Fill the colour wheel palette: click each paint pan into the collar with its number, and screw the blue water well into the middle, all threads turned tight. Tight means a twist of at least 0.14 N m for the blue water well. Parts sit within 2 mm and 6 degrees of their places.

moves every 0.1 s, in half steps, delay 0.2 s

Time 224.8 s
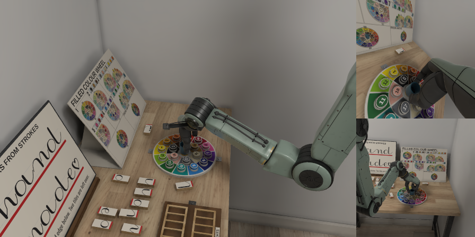C536 R508689473499600500502500600018t516531648i520581650m508554576r487552567e588646403

R500498500499552499500
R500498500499550499500
R499500499499550499500
R499500499499546499500t512522494
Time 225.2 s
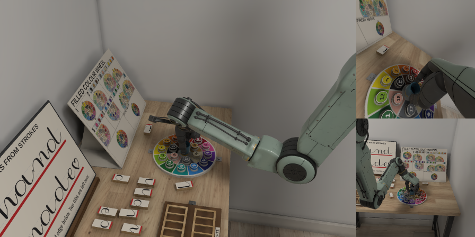C536 R508689474500600500536500593018t515531648i520581650m508554576r487552567e580644406

R500498497499544499500
R497498500500542500500
R494500503500536500500t514521495
R494498503500522500500
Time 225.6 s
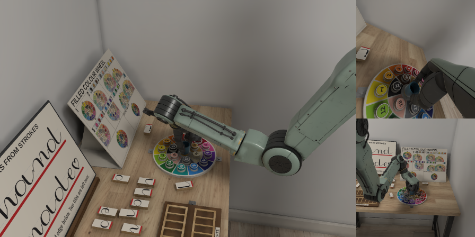C536 R509689473500600500565500576017t513531648i521581650m508554576r487552567e571641410

R493498504t516521495i503481494
hold
hold
R491502505t512515497i501487497
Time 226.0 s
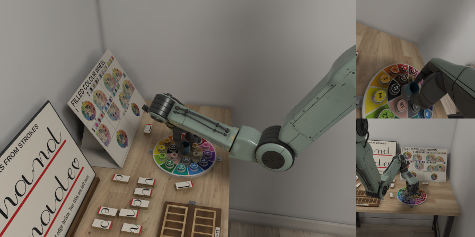C536 R509689473501600500575499567016t513532648i520580650m508554576r487552567e566639412

R491504505t503504499i500496499
Rt500499500i500501500
R494504505499500501500
R497502503t500499500
R499494501499498501500i500499500
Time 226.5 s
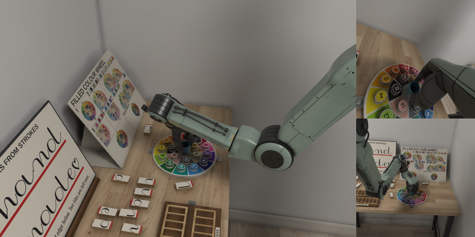C536 R509689473501600501575499566019t512531648i520583650m508554576r487552567e566639413

R500476500500490500500t501497500i500502500
R500458494500480500500t504492500i500506499m500499504r500498504
R497444479500468500500t506488500i500511499m500498508r500497507
R494440464500460500500t505489501i500512500m500498509r500498509
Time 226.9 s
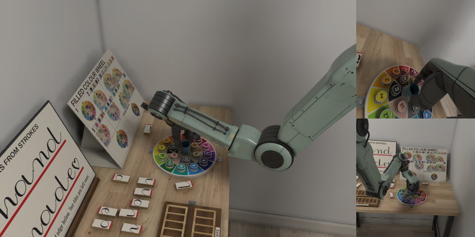C536 R508684473500600500570500572024t513527648i520585650m508554577r487551568e567639412

R494452449500456500500t503490501i500511501m499500507r500499507
R493466439500452500500t502490501i500510501m499500505r500500505
R491474435500448500500t501491500i500508500m500501504r500500503
R491476435500448500500
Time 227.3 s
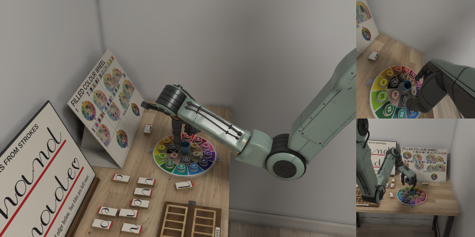C536 R507673463500600500542500591044t519513649i520600650m508552587r487549578e575643405

R490476436500450500500
R490476436499450499500
R491478435497450500500
R492478439499452501500
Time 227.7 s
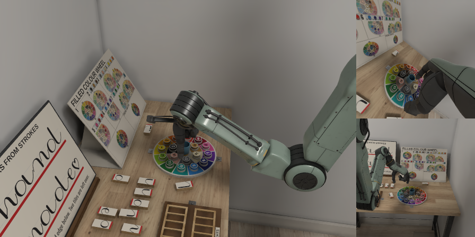C536 R505668448501600501504499600052t519507649i520605650m508553589r487549579e584645400

R493482452499462501500
R496488466499474501500
R496494481497486500500
hold
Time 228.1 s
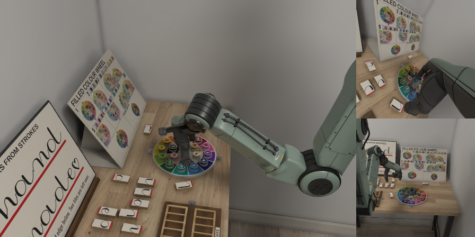C536 R503664438500600501477499597053t519507649i520605650m508553589r487549579e590646398

R499500501500500500500
hold
hold
hold
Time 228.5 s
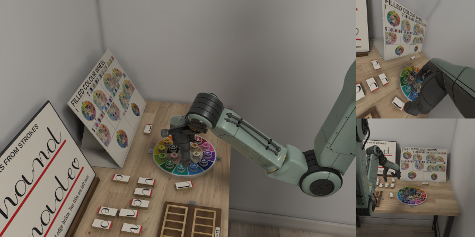C536 R503663436500600500473500596053t519507649i520605650m508553589r487549579e591646397

hold
hold
hold
hold
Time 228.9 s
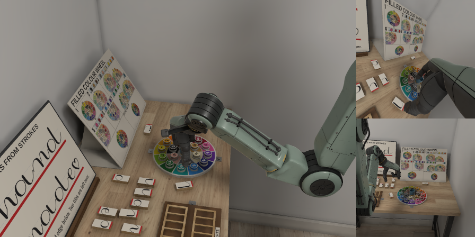C536 R503663436500600500473500596053t519507649i520605650m508553589r487549579e591646397

hold
hold
hold
hold
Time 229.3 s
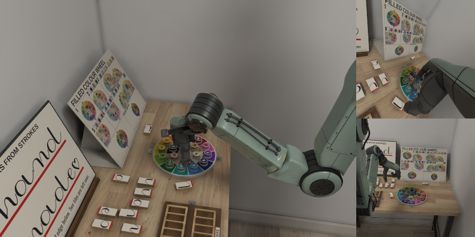C536 R503663436500600500473500596053t519507649i520605650m508553589r487549579e591646397

done
